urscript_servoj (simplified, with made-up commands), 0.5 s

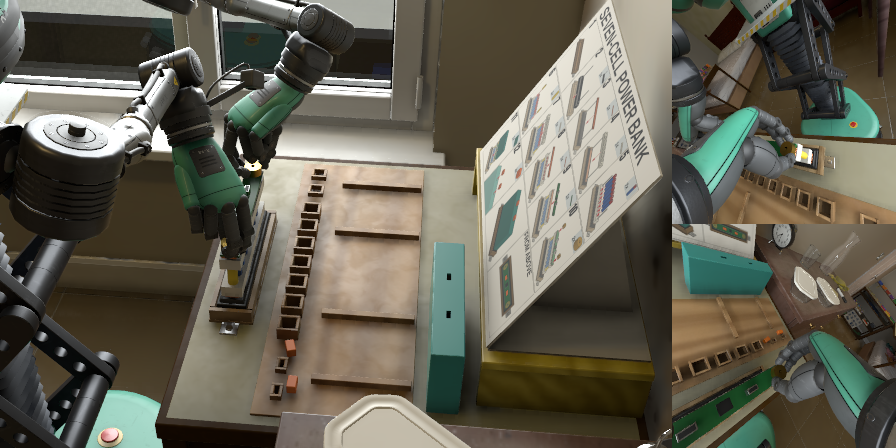R joints 81 22 -102 112 53 -111 145, 387 -59 923, 1 0 -100, 58 -82 1, 16, tips 17 31 124, 24 63 126, 6 60 125, -10 43 56, -22 42 51. L joints 49 34 -52 89 94 -105 -96, 387 117 922, -3 -2 -100, 81 58 -4, 16, tips 15 -31 124, 24 -60 126, 7 -63 125, -10 -42 56, -22 -42 51. Torso joints 327. Base. Camera 626 -1024 1714, -8 79 -61, 99 11 0
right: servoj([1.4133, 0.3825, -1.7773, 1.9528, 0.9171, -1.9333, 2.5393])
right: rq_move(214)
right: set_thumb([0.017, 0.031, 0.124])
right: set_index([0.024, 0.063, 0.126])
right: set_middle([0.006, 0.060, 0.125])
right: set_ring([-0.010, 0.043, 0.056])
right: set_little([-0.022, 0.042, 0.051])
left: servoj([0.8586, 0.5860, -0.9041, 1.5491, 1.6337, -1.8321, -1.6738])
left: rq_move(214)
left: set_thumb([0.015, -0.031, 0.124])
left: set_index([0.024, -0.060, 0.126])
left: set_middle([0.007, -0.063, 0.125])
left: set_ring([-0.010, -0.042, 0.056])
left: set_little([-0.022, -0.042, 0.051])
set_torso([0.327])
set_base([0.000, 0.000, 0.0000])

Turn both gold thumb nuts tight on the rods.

right: servoj([1.4136, 0.3835, -1.7772, 1.9532, 0.9167, -1.9286, 2.5294])
right: rq_move(253)
right: set_thumb([0.018, 0.043, 0.121])
right: set_index([0.022, 0.055, 0.124])
right: set_middle([0.006, 0.055, 0.123])
right: set_ring([-0.010, 0.042, 0.056])
right: set_little([-0.021, 0.041, 0.052])
left: servoj([0.8589, 0.5848, -0.9047, 1.5462, 1.6333, -1.8324, -1.6759])
left: rq_move(252)
left: set_thumb([0.016, -0.042, 0.121])
left: set_index([0.023, -0.054, 0.124])
left: set_middle([0.006, -0.058, 0.123])
left: set_little([-0.021, -0.041, 0.052])
